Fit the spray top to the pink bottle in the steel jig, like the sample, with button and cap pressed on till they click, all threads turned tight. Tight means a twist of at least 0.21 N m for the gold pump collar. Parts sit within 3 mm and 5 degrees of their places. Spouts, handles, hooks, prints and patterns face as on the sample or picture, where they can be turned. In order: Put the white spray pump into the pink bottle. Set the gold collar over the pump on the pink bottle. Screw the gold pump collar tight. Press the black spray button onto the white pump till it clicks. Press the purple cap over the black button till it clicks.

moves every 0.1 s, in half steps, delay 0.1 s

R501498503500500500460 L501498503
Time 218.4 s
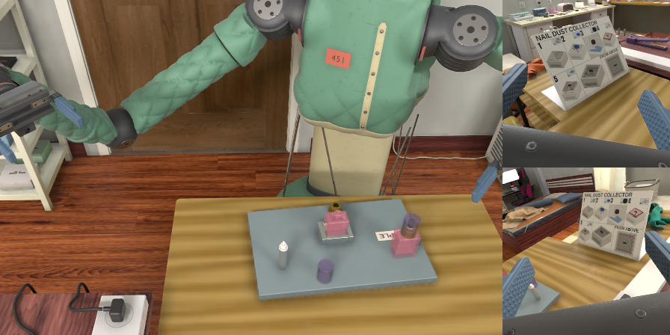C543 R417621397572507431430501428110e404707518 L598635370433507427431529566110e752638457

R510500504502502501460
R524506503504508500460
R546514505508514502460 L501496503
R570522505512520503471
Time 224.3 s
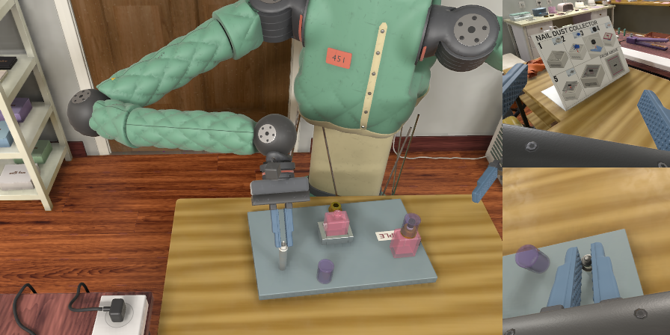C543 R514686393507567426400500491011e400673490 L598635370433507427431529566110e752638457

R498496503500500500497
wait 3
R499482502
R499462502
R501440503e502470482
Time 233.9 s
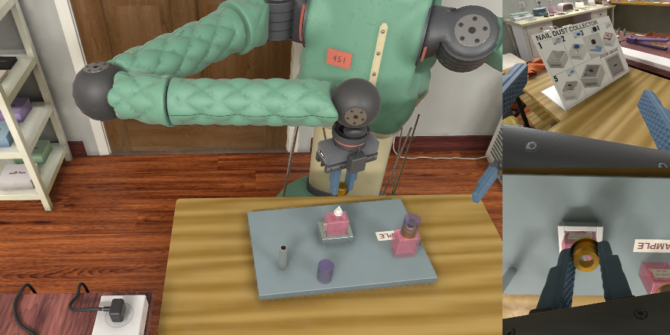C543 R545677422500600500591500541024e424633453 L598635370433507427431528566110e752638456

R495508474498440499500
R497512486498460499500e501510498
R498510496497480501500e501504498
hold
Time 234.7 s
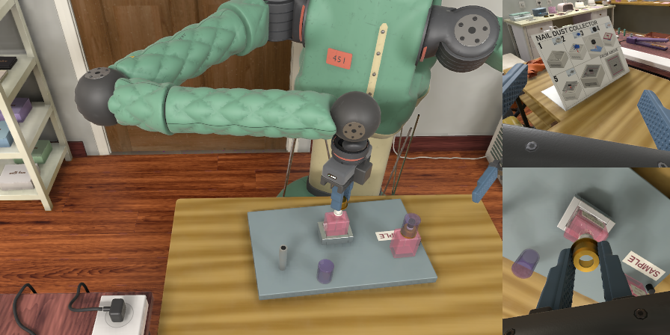C543 R544680416500600499562500578024e424636453 L598635370433507427431529566110e752638457

R498528503
R499528502
R499524502
R499518502
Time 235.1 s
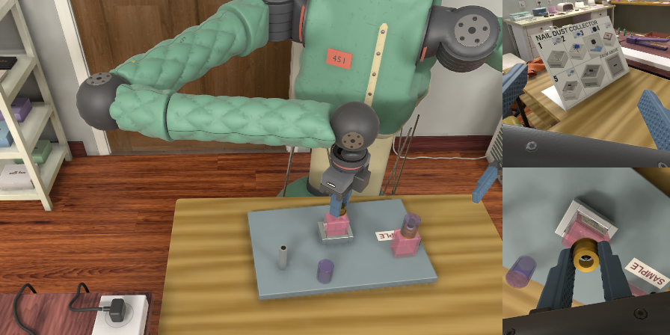C543 R544686416499600500562500578024e424639453 L598635370433507427431529566110e752638457

hold
hold
hold
hold
R499500502498504499500
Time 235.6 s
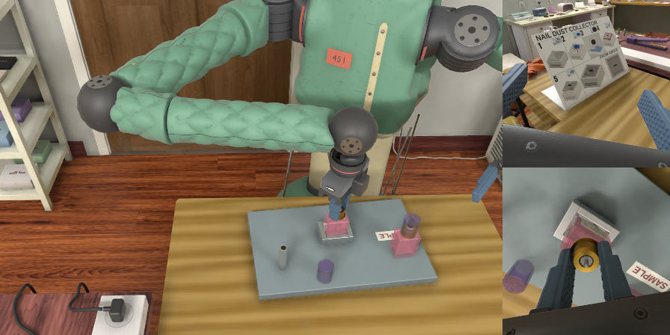C543 R544688416500600500562500578024e424641453 L598635370433507427431529566110e752638457

R499500502498526499500
R499500502500554500500
R501500503500582500500
R501500503500598500500
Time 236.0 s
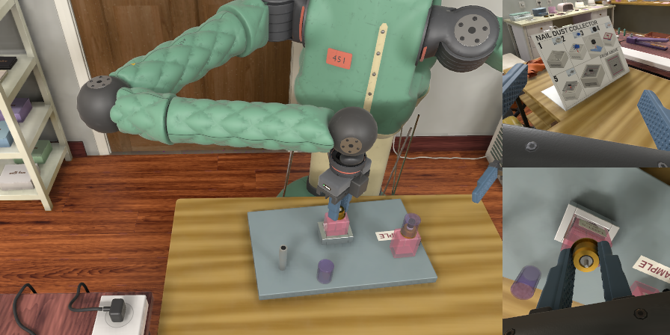C543 R544688416500600500576500565024e424641453 L598635370433507427431529566110e752638457

R499500502500610500500e501500498
R499500502500610500500
R499500502499612502500
R499500502499608502500
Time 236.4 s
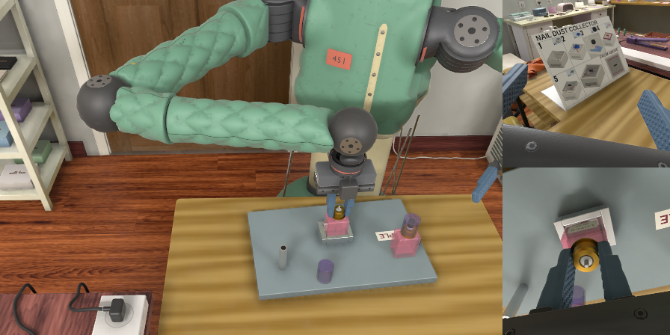C543 R544688416500600501600500497024e424640453 L598635370433507427431529566110e752639456

R499500502500610500500
R499500502500612500500
R499500502500612500500e504498498
R499500502499612502500
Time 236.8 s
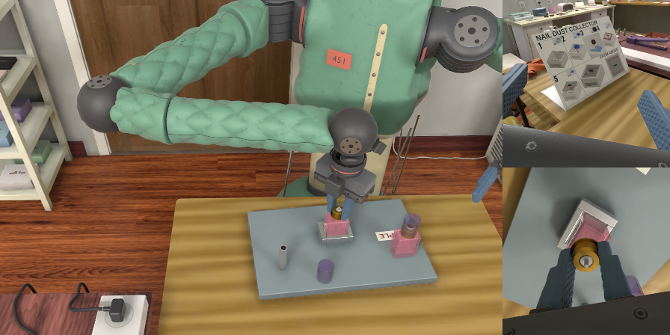C543 R544688416500600501569500427024e424641453 L598635370433507427431529566110e752639456

R498500503499610502500
R498500503500608500500
R499500502500612500500
R499500502500612500500e508498495
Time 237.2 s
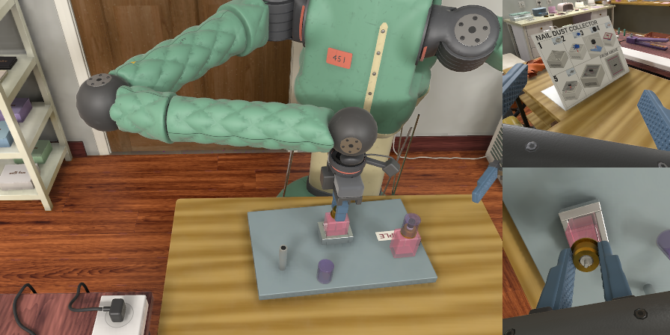C543 R544688416500600500496500400024e424640453 L598635370432507427431528566110e752638457

R499500502500608500500
R499500502500610500500
R499500502500608500500
R499500502500610500500
